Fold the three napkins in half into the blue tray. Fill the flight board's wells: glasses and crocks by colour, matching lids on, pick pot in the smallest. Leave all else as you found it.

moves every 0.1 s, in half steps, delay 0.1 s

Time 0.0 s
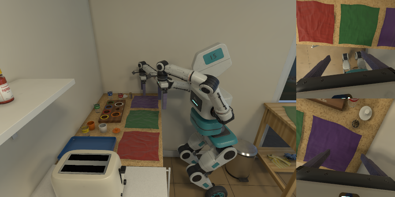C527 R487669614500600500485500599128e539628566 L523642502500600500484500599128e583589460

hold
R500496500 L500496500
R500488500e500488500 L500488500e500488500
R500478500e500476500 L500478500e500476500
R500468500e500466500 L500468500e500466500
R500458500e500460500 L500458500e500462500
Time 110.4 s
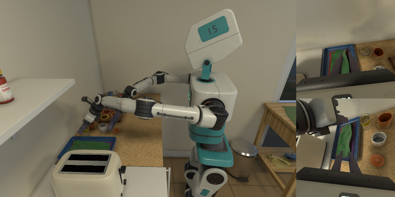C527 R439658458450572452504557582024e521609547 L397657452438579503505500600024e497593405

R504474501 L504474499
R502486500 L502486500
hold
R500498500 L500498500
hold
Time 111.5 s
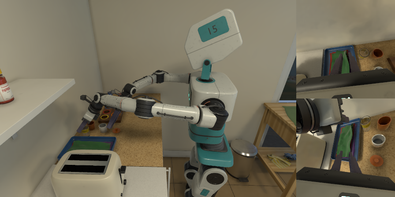C527 R438656456451576457505552585030e520606544 L395657452439579503505500600024e497592406

R487532486510498500500 L484538501
R487530486506500501500e494500471 L484538501
R489530486504500501500 L484538501
R489528488 L486540501
R488530488 L486538501
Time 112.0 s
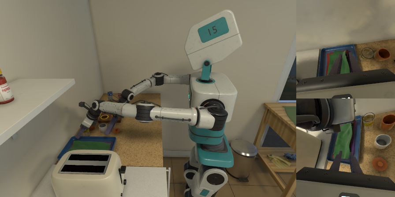C527 R435665452451578462504545589030e518608535 L391667452439579503505500600029e497602413

R486530489 L486540501
R488528488 L488538502
R490522492 L490528502
R493516495 L494520501e520534563
L500512500e517524546
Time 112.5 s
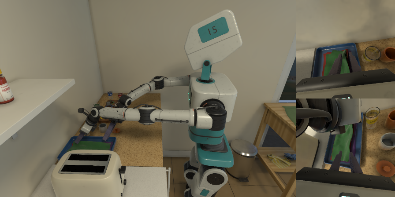C527 R432672450451578462504546589030e518612529 L388677453439579503505500600029e499613423

Le507510515
R500502500
hold
hold
hold
hold
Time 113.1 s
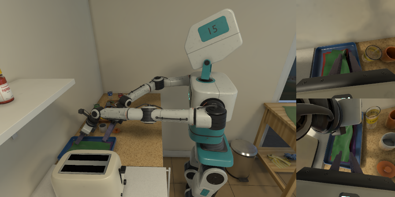C527 R432673449451578462504546589030e518613528 L388678452439579503505500600029e501616429

R500498500
hold
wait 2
L500500500500500500491e497496493
Le497496493
hold
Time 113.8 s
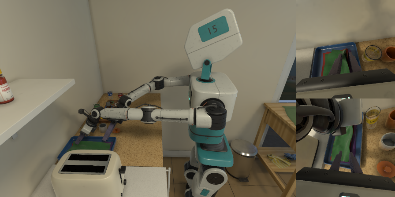C527 R432673449451578462504546589030e518613528 L388678453439579503505500600029e501616429

hold
hold
hold
L500500500500500500490
hold
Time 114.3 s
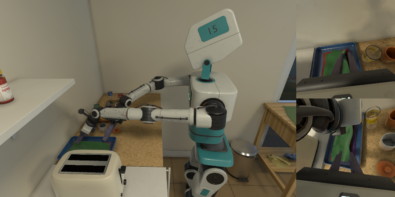C527 R432673449451578462504546589030e518613528 L388678452439579503505500600020e501616429

hold
hold
L500500500500500500495
L500500500500500500495
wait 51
L498494500e495486485
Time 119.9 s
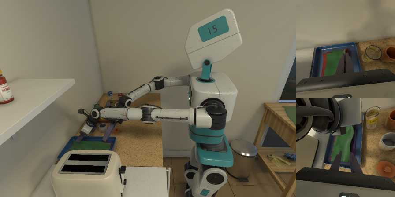C527 R432673449451578462504546589030e518613528 L388678452439579503505500600002e501616429

L500486498e487472466
L501480494
L501474496
R500500500 L503474495
L503476495
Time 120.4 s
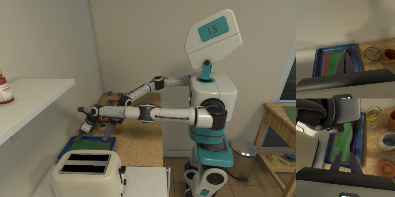C527 R432672449451578462504546589030e518613528 L388674452439579503505500600002e498609422

L503480495
L502486498
L500494498
hold
hold
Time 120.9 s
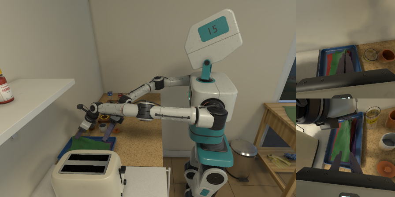C527 R432672449451578462504546589030e518613528 L388669451439579503505500600002e497604418

R500504502500502498497
R499510504
R497516507
R495518507502500500500
R494518503
